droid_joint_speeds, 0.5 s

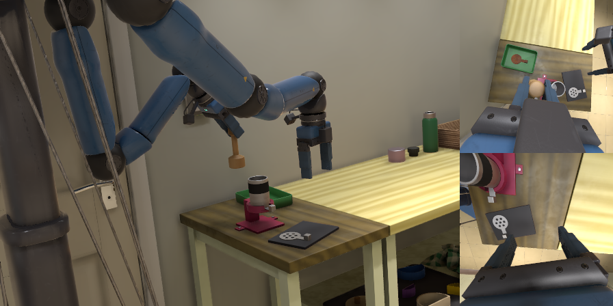R joints -27 47 45 0 -92 98, 625 57 153, 0 0 -100, 95 32 0, 86. L joints 6 -1 133 3 -97 -4, 497 249 259, 57 0 -82, 1 -100 0, 30. Torso joints 817. Base. Camera -313 -1189 553, 47 86 -21, 86 -50 -10

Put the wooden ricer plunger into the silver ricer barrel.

[0.00, 0.01, -0.01, 0.00, 0.01, 0.00, 0.09, -0.44, 0.06, -0.06, -0.12, 0.00, 0.16, 1.00, 0.000, 0.000, 0.000, 0.000]
